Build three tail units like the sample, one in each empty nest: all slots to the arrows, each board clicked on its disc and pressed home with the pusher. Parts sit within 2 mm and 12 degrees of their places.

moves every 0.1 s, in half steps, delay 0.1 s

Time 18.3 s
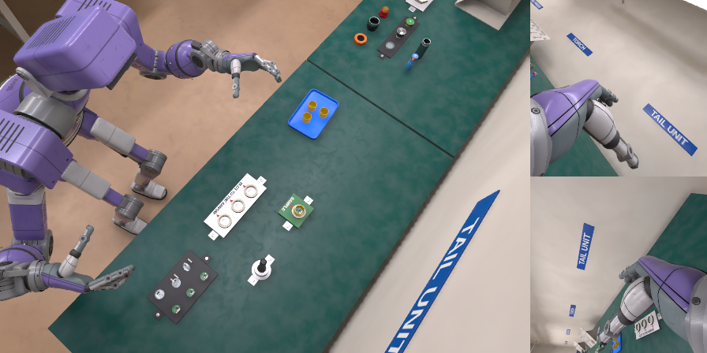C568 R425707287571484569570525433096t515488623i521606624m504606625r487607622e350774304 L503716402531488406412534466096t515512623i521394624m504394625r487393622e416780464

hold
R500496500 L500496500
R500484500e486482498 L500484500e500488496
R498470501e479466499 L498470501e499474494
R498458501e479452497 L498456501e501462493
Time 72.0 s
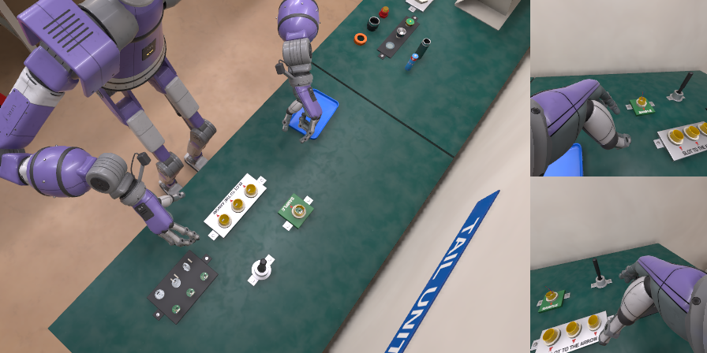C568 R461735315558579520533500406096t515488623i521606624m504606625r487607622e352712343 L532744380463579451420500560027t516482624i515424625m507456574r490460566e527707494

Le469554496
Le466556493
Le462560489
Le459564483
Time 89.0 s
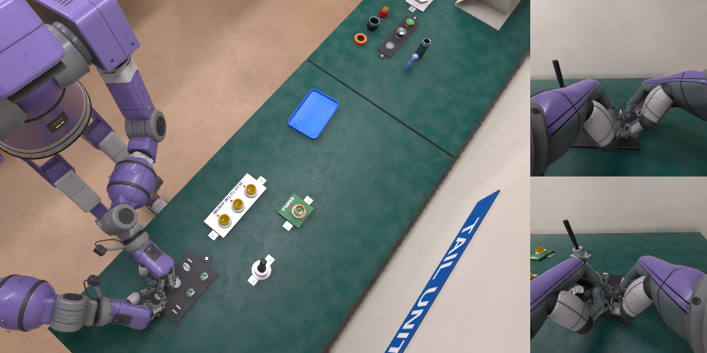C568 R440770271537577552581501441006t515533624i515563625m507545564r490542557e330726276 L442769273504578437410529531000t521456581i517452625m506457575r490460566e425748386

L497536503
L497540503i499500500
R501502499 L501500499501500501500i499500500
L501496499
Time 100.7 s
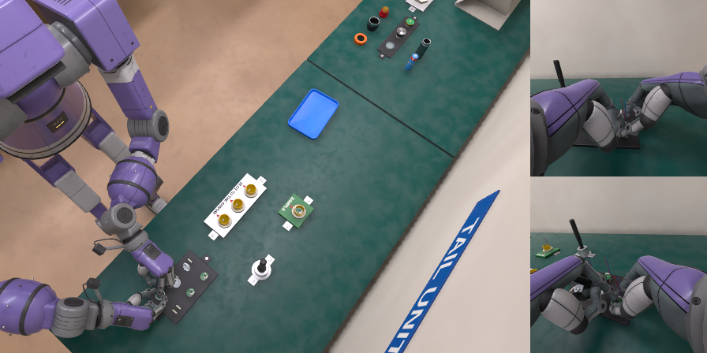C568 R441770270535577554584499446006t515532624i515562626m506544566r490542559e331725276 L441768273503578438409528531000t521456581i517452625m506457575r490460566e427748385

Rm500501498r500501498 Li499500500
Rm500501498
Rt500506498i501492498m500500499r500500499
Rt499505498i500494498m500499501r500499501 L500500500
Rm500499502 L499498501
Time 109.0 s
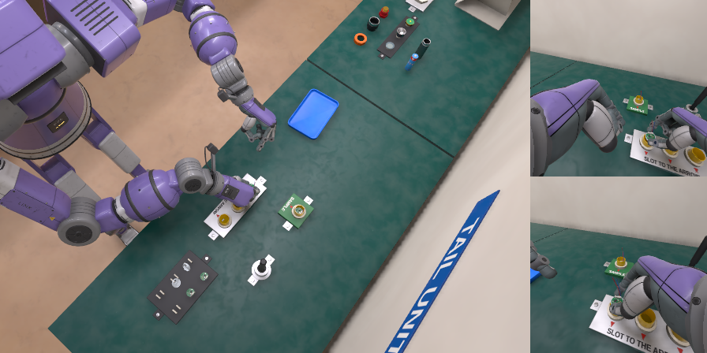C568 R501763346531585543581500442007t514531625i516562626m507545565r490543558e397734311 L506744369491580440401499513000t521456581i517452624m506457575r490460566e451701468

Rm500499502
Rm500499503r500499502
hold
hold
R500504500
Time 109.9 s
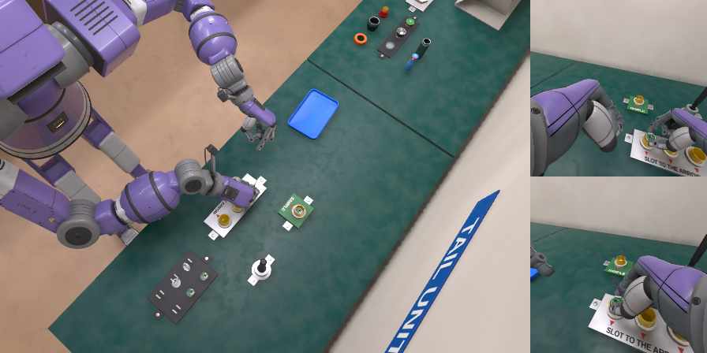C568 R501765346531585543581500441007t514531625i516562626m507544567r490541560e397733308 L506744369492580440401499512000t521456581i517452624m506457575r490460566e451702468

Re506490489
R501502501
R503500503e507490490
R501502501t502506498r500500501e507490488
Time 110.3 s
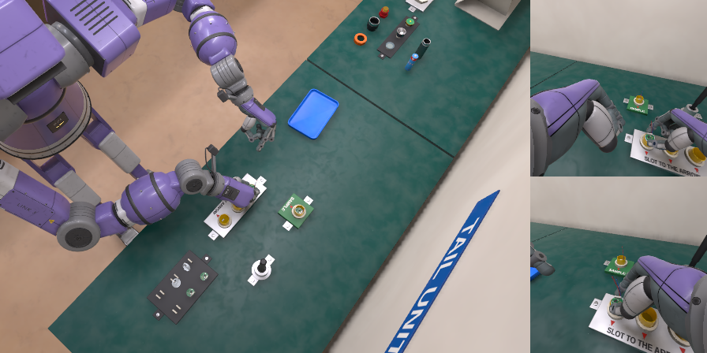C568 R501765346531585543581500442007t514531625i516562626m507544567r490541560e398731307 L506744369492580440401499512000t521456581i517452624m506457575r490460566e451702468

R500504500501500499500e503490486
R497504497510502493500e492498483
R496506496519506488500
R495506494523508484500
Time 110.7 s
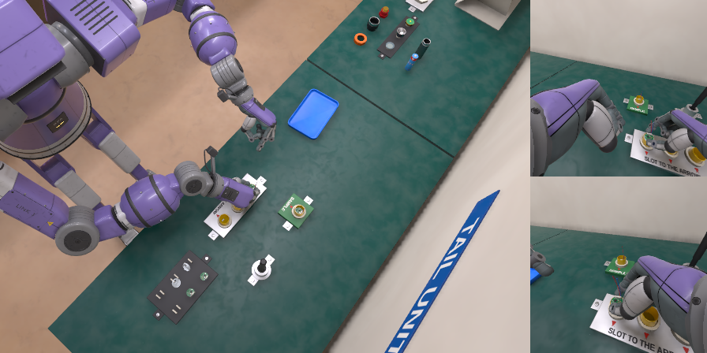C568 R501766346535581547580500440006t515531624i516562626m507544567r490541561e396731304 L506744369492580440401499512000t521456581i517452624m506457575r490460566e451702468

R495504494525506482500
R496504496516504488500
hold
hold
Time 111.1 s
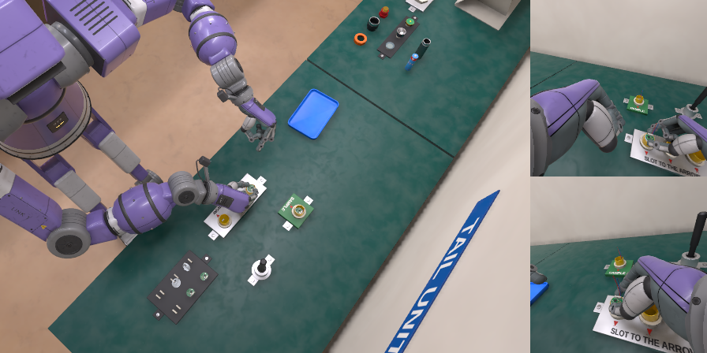C568 R501766345544571555578500437006t516531624i516562626m507544567r490541561e391735304 L506744369492580440401499512000t521456581i517452624m506457575r490460566e451702468

hold
hold
Rt500503500i500497499
Rt500499500i500499500
Ri500501500
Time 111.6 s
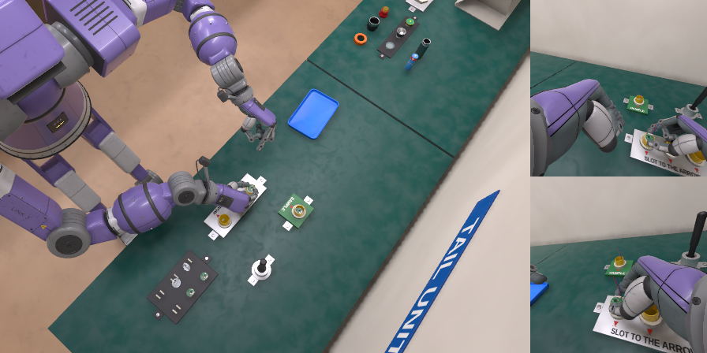C568 R501766345544571555578500437007t515531625i516562626m507544567r490541561e391735304 L506744369492580440401499512000t521456581i517452624m506457575r490460566e451702468

Rt500499500i500502500
Rt500498500i500503500
Rt500497500i499503500
Rt500492500i500509500m500500502r500499502
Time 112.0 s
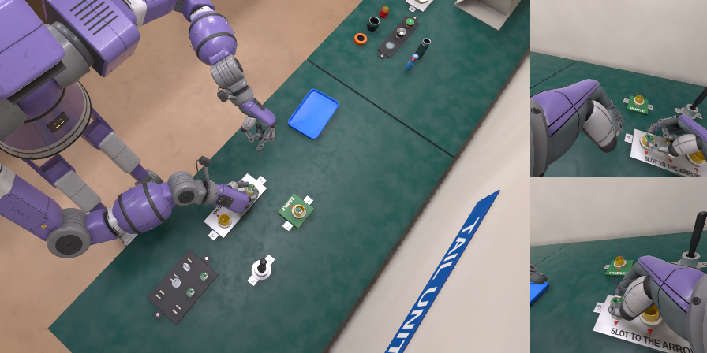C568 R501766345544571555578500437010t515529625i516565626m507544568r490541561e391735304 L506744369492580440401499512000t521456581i517452624m506457575r490460566e451702468

Ri500507499m500499503r500499504
Rt500496500i500504499m500499504r500499504
Rm500500504r500500503
Rm500501503
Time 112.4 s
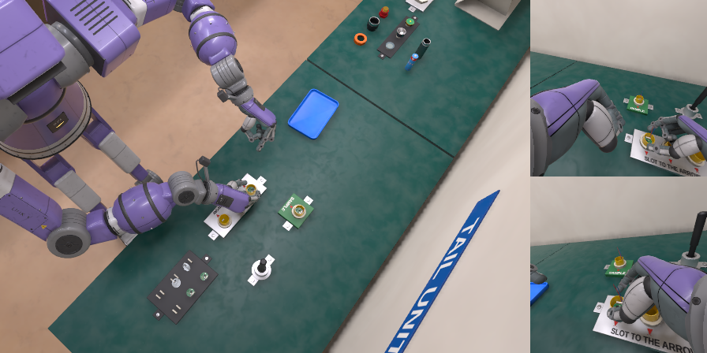C568 R501766345544571555578500437020t515522625i515571625m507543572r490540565e391735304 L506744369492580440401499512000t521456581i517452624m506457575r490460566e451702468

Rr500500501
Rm500500501
hold
R495490494501502501500
R485472484498504504500e495494477
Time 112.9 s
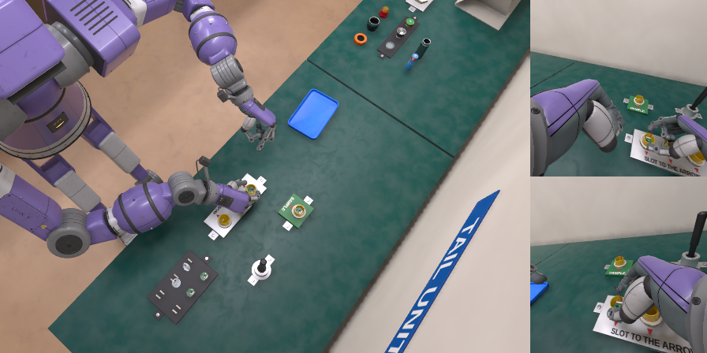C568 R500765345544571555578501437020t515522625i515571625m507543574r490540566e391735304 L506744369492580440401499512000t521456581i517452624m506457575r490460566e451702468

R469458464495512510500e488492467
R452454440494520517500e482492460
R442462426492526521500e477492461
R435476416492528524500e473492460
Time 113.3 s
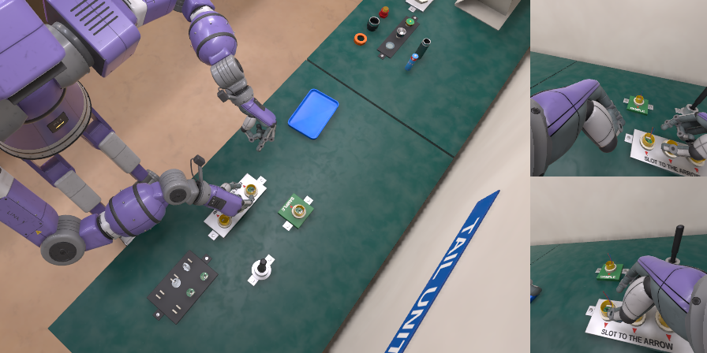C568 R491757334543578546569506427020t515522625i515571625m507543574r490540566e387734296 L506744369492580440401499512000t521456581i517452624m506457575r490460566e451702468

R433490414494528525500e471492464
R434498412495528527500e473492465 L500500500
R432498410495528527500e473490465 L493500490500502500500
R434498412496526525500e473488465 L483500473500506500500
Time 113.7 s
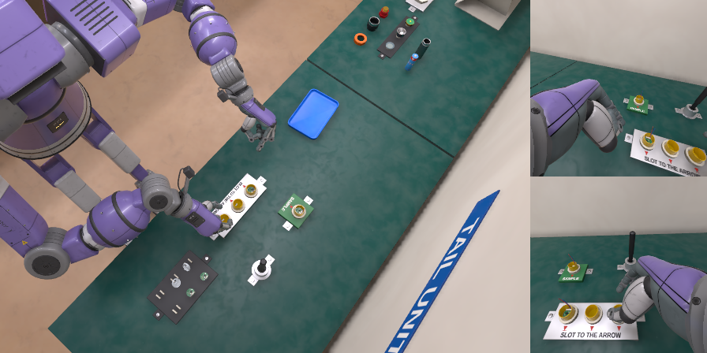C568 R479756318537586536553512416020t515522625i515571625m507543574r490540566e381732288 L506744369492580440401499513000t521456581i517452624m506457575r490460566e451702468

R435498410499526525500e473486465 L469498449499512499500
R435500410501526527500e473484465 L457500431499518499500
R434500409501526527500e471482467 L448500418499520499500
R435498410502526526500e473482468 L445498415500522500500
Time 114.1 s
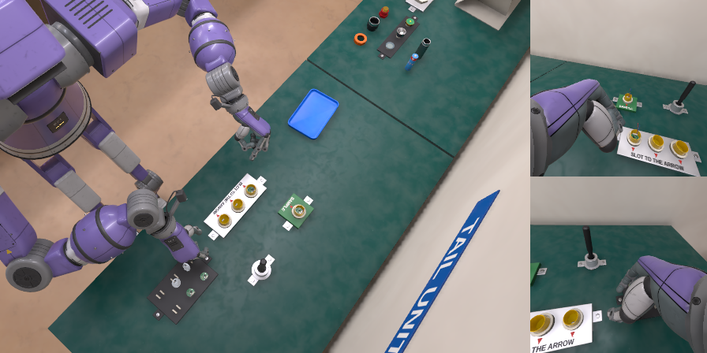C568 R465756299527592530534519408020t515522625i515571625m507543574r490540566e375729281 L499744357486580441402500522000t521456581i517452624m506457575r490460566e457706461

R439506415503524524500 L445498412499522501500
R449518428504520521500 L445500412497522500500
R459530445504514516500 L446500413497522500500
R471542464 L448498418500522500500
